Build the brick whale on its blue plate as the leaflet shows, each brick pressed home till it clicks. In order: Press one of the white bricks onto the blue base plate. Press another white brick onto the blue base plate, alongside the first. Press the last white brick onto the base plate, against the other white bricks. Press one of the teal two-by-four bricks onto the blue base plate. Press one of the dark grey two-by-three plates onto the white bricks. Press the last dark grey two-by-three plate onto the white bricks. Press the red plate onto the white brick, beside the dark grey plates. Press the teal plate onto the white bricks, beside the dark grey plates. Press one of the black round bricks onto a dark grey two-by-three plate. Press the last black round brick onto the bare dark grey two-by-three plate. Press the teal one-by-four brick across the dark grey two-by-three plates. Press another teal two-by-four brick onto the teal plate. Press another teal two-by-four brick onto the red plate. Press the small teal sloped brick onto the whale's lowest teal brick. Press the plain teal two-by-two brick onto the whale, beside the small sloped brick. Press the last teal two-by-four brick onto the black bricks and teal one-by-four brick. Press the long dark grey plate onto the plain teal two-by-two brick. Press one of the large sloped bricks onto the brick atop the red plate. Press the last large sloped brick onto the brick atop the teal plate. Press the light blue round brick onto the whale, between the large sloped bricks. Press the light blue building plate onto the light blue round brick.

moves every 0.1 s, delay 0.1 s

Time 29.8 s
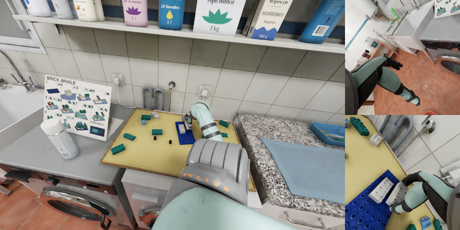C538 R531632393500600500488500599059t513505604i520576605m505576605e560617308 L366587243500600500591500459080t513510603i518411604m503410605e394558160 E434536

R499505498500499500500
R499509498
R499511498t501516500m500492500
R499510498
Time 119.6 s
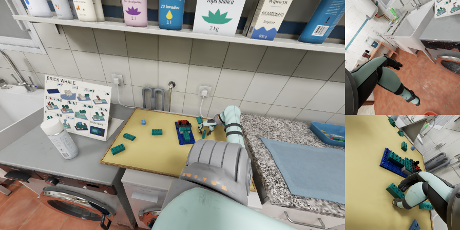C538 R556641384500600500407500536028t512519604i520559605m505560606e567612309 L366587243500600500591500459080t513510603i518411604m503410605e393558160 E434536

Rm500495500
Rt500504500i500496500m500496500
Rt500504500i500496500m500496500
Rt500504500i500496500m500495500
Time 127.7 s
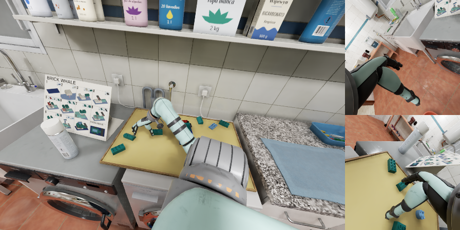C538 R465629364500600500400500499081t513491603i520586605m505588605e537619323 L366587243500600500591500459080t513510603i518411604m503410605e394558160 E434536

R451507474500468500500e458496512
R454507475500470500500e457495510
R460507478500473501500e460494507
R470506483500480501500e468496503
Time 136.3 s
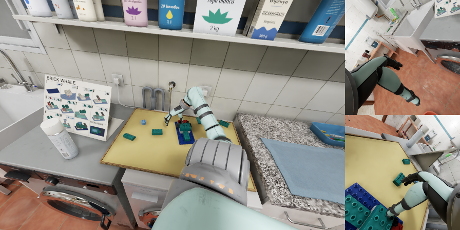C538 R506626386504600501401504489076t513495605i520583605m506584605e556605329 L366587243500600500591500459080t513510603i518411604m503410605e394558160 E434536

R453510492500501503500e469516501
R462519494
R474520496500501502500
R485516497
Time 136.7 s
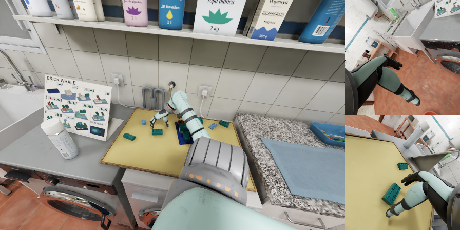C538 R487632384501600500401501490076t513495605i520583605m505584605e543611330 L366587243500600500591500459080t513510603i518411604m503410605e394558160 E434536

R494508497
R499501498
hold
hold
R501509499
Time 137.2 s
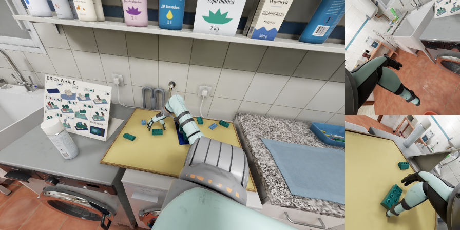C538 R484635383500600500400500490076t513495605i520583605m505584605e540614328 L366587243500600500591500459080t513510603i518411604m503410605e394558160 E434536

R501517499
R501512498
R501503498500500500500
hold
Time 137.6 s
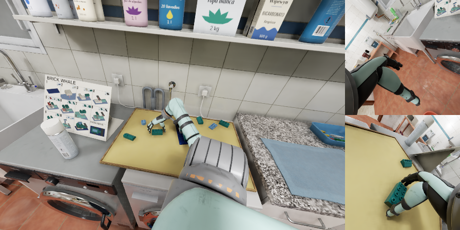C538 R484641383500600500400500490076t513495605i520583605m505584605e539616326 L366587243500600500591500459080t513510603i518411604m503410605e394558160 E434536

hold
hold
R501499499t500502500i500497500m500497500
Rt500504500i500494500m500495500
R501499499t500504500
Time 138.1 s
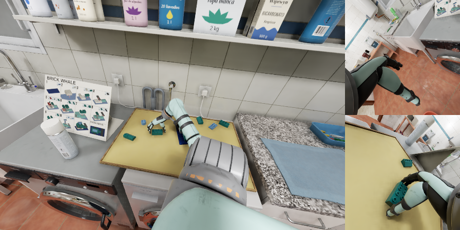C538 R484641383500600500400500490073t513496605i520582605m505582605e539616326 L366587243500600500591500459080t513510603i518411604m503410605e394558160 E434536

Rt500504500i500495500m500495500
Rt500503500i500495500m500495500
Rt500504500i500494500m500495500
Ri500495500m500495500
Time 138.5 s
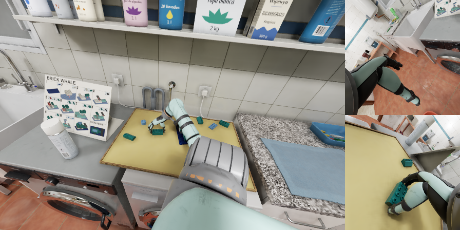C538 R484641383500600500400500490062t513500605i520575605m505576605e539616326 L366587243500600500591500459080t513510603i518411604m503410605e394558160 E434536

R501496499t500499500i500500501m500495500
R505485501t500502500i500498500m500499500e502495505
R512472505t500509501i500496500m500498500e508488511
R526463513500499500500t500516500i500493499m500496499e517478517
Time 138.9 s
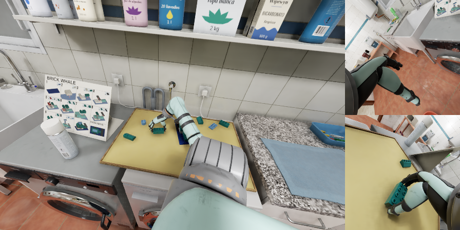C538 R486637384500600500400500490061t513500605i520573606m505574605e539615327 L366587243500600500591500459080t513510603i518411604m503410605e394558160 E434536

R539461520m500495499e522471519
R549473525500499500500t501515500i499492500m500494499e520472516
R554487528500498500500t501514500m500493499e515476514
R554495528e509478513
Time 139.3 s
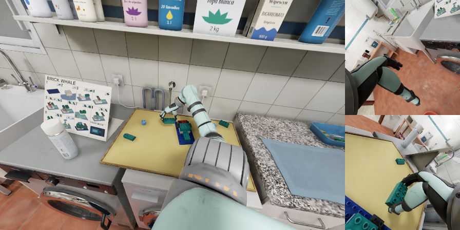C538 R504625394500600500401500489059t513502605i520573605m505574605e548604334 L366587243500600500591500459080t513510603i518411604m503410605e394558160 E434536

R549498525e504479513
R537501518500499499500
R525504511
R513502505
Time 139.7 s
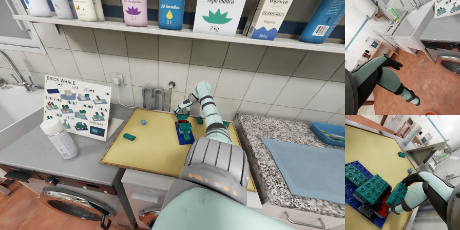C538 R522625404499600499401499487059t513502605i520573605m505574605e550595339 L366587243500600500591500459080t513510603i518411604m503410605e394558159 E434536

hold
R500499498501500500500
R500499498
hold
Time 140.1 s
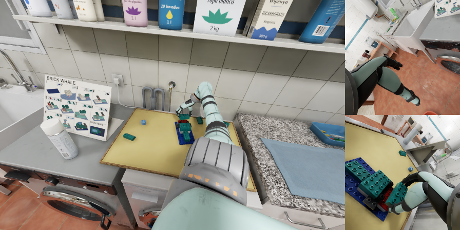C538 R524626405500600500401500487059t513502605i520573605m505574605e550594340 L366587243500600500591500459080t513510603i518411604m503410605e394558160 E434536

hold
R499501499500501499500
R498504499499502499500
R499508498
R500511497
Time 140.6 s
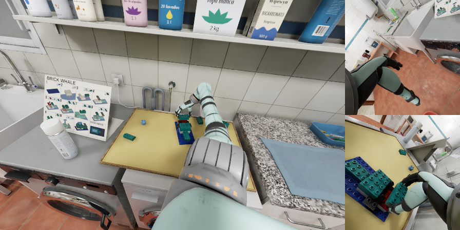C538 R523627405500600499401500488059t513502605i520573605m505574605e550594340 L366587243500600500591500459080t513510603i518411604m503410605e394558160 E434536

R501510497
R501507497
R501505497
R500503498
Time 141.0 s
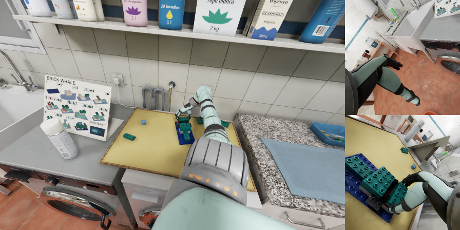C538 R524632404500600499401500489059t513502605i520573605m505574605e549597339 L366587243500600500591500459080t513510603i518411604m503410605e394558160 E434536

R499501498
hold
R499500499
hold
hold
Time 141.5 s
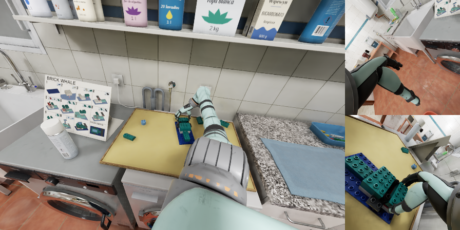C538 R523633404501600499401500489059t513501605i520572605m505573605e548597339 L366587243500600500591500459080t513510603i518411604m503410605e394558160 E434536

R500499499t501511501i500495500m500496500
Rt500504500i500498500m500499500
Rt500499500i500501500m500501500
R500498498t500499500i500502500
Rt500499500i500502500m500502500
R500496499t500499500i500503500m500503500
R501486499t500496500i500507500m500507500
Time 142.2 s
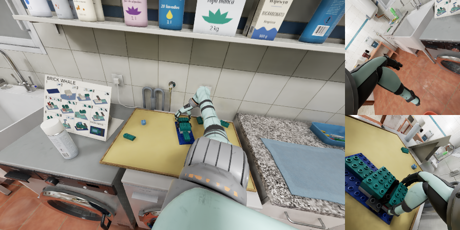C538 R523633404501600499401500489064t513498604i520574605m505574605e549597338 L366587243500600500591500459080t513510603i518411604m503410605e394558160 E434536

R506476499500500499500t500496500i500507500m500507500
R522481501501500496500t500498500
R535492503502500494500t500502500
R527500502
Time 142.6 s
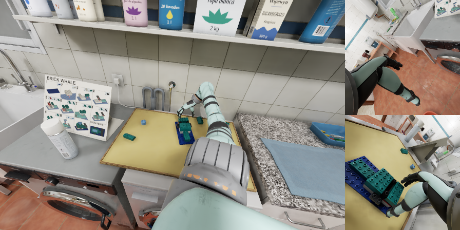C538 R530626405504600500401504489074t513494604i520581605m505581605e552593339 L366587243500600500591500459080t513510603i518411604m503410605e394558160 E434536

R512505500501500498500
R503510499
R501512499e492507500
R502513499m500500501
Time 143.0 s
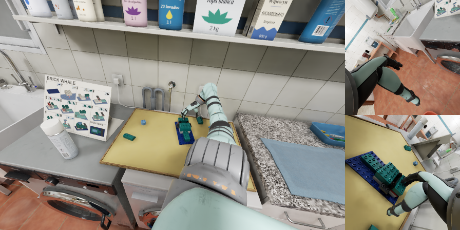C538 R534629406506600501401507489072t513497604i520581605m505582604e553592340 L366587243500600500591500459080t513510603i518411604m503410605e394558160 E434536

R502515499
Rm501500501
R502514500
Ri502501500
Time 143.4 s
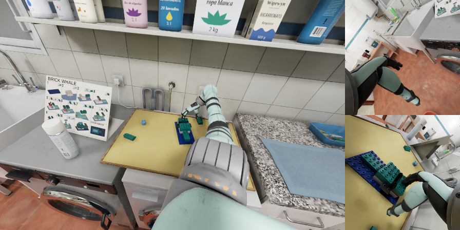C538 R534630407504600502401504489072t513497604i519581605m504582604e551593341 L366587243500600500591500459080t513510603i518411604m503410605e394559162 E434536

hold
R501512500m502500501
R501507500m502500502
R501501499
R500495499i502501500m501501502
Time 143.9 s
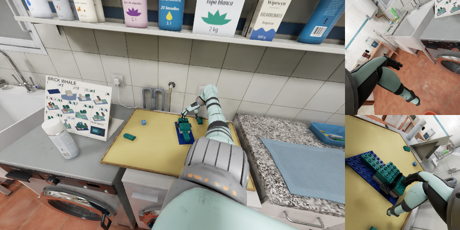C538 R534630407504600501401504489072t513497604i520581605m505581605e551593341 L366587243500600500591500459080t513510603i518411604m503410605e394559161 E434536

R500491499
R501492498
Ri499500500m500500499
Rm499499499
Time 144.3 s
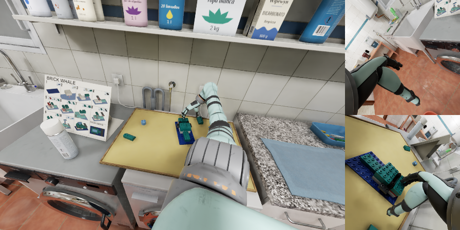C538 R535628405507600501401507489072t513497604i521582605m506582607e553592339 L366587243500600500591500459080t513510603i518411604m503410605e394558159 E434536

hold
R500497498t500504500i499496500
R502494490500501500500t500506500i500494500m500494499
R505492478500503501500t500506500i500494500m500491499
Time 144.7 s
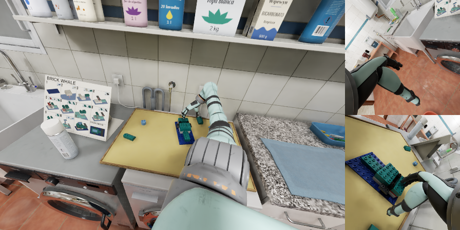C538 R535627405507600501401508489071t513498604i520581605m505581606e553592339 L366587243500600500591500459080t513510603i518411604m503410605e394558160 E434536

R509493461500506501500t500506500i500494500m500495500
R511496447500508502500t500502500i500499500e536525453
R512499441499509502500t500508500i500496500m500497500e533524447
R512500440499509502500t500502500i500498500m500498500e528520444
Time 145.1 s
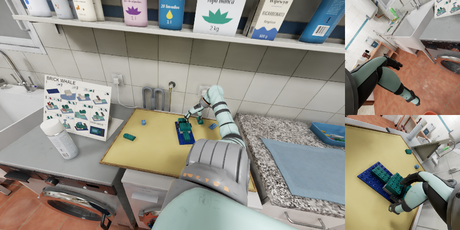C538 R538625390507600501400507497057t513504604i520574605m505575605e566600324 L366587243500600500591500459080t513510603i518411604m503410605e394558159 E434536

R512501441499509503500t500505500i500497500m500498500e523516442
R512503441499509502500t500499500i500499500e517514440
R512506441499509502500e510513438
R512509442499509502500i500501500e503513436
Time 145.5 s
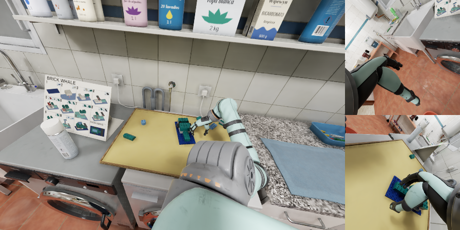C538 R543626365505600501401504511051t513508604i520572605m505573605e576608299 L366587243500600500591500459080t513510603i518411604m503410605e394558160 E434536

R512510442499509502500e496511435
R512510443499509502500e490508434
R511510447499508502500e485505438
R509510453499507502500e485499444
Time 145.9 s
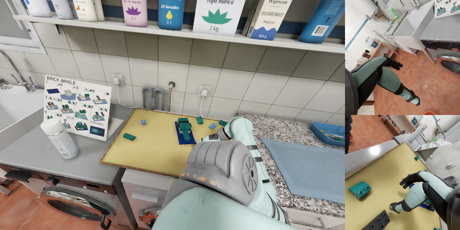C538 R548630340502600501403502525053t513507604i520572605m505572605e574613271 L366587243500600500591500459080t513510603i518411604m503410605e393558160 E434536

R507509465499505502500e490493456
R505508477499503501500e495491470
R503505489499502500500e498494485
hold
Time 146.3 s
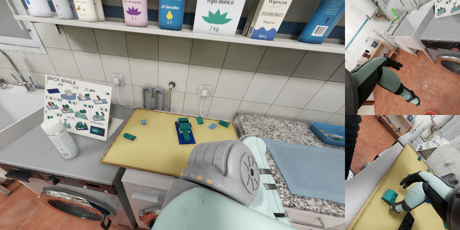C538 R551635325500600500405500532053t513507604i520572605m505572605e569611251 L366587243500600500591500459080t513510603i518411604m503410605e394558161 E434536

hold
hold
hold
R501499499
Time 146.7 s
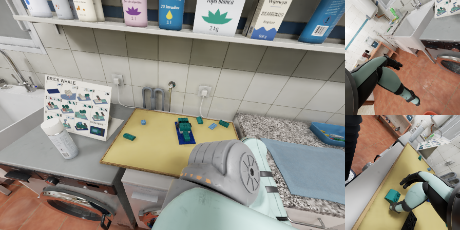C538 R551635324500600500406500533053t513507604i520572605m505572605e569611250 L366587243500600500591500459080t513510603i518411604m503410605e394558160 E434536

R501503499t500504500i500495500m500495500
R501509500500500501500t500508500i500496500m500496500e499499497
R501513500t500502500i500498500m500498500e501497496
R502514500t500505500i500497500m500498500e501497496
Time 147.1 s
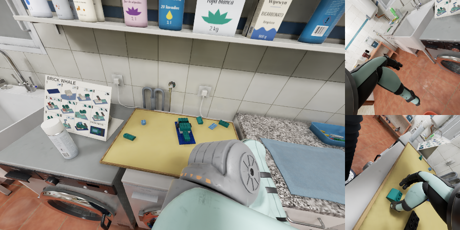C538 R551638324500600500406500533045t513512604i520569605m505569605e569611250 L366587243500600500591500459080t513510603i518411604m503410605e394559160 E434536

R501510500t500499500i500499500e501498497
R501504500m500499500e501499498
Re500500499
hold
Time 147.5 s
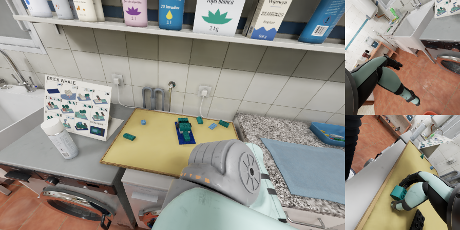C538 R551642324500600500406500533044t513511604i520568605m505568605e569610249 L366587243500600500591500459080t513510603i518411604m503410605e394558160 E434536

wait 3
R500499500
hold
hold
R500500500t500503500i500497500m500497500e502498499
Rt500505500i500495500m500495500e503497499
R501500500m500495500
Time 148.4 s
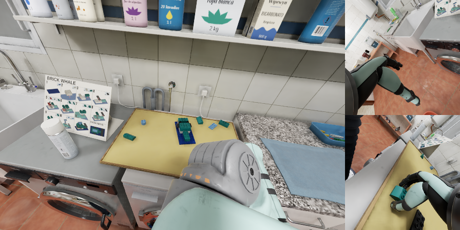C538 R551643324500600500406500533043t513512604i520567605m505567605e570610249 L366587243500600500591500459080t513510603i518411604m503410605e394558160 E434536

Rt500504500i500495500m500495500
Rt500504500i500495500m500495500
Rt500504500i500495500m500495500
Rt500504500i500495500m500495500
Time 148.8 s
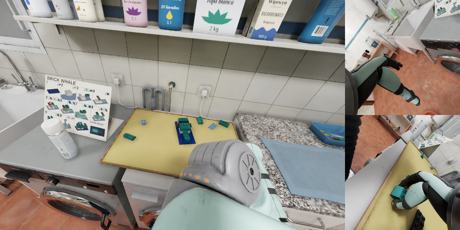C538 R551643324500600500406500533033t513516605i520561605m505562605e570609249 L366587243500600500591500459080t513510603i518411604m503410605e394558161 E434536

R500497500t500505500i500495500m500495500
R499486504t499500500i500501500m500494500e517486503
R496475511500498500500t500505499i500498499m500498499e529479513
R488473529500493500500t501511498i499496499m500497498
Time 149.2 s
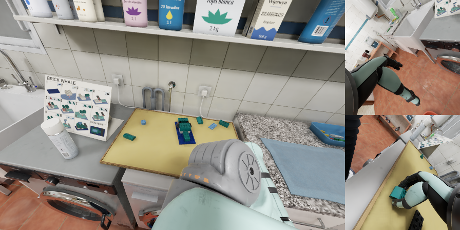C538 R551640325500600500406500533029t513516605i520558606m505558606e573607249 L366587243500600500591500459080t513510603i518411604m503410605e394558160 E434536

R481477547500488501500t501517496i499493498m500495497
R477481557500486501500
R476483560501486500500i499492499m500493498e508495579
R475485559501487500500
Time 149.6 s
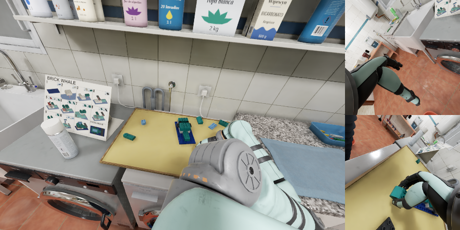C538 R543630343499600499402500518027t513519604i520558605m506558605e586601274 L366587243500600500591500459080t513510603i518411604m503410605e393558160 E434536

R475487558501487500500t501514497
R476492555501487500500
R478496550501488501500
R484500538502491501500
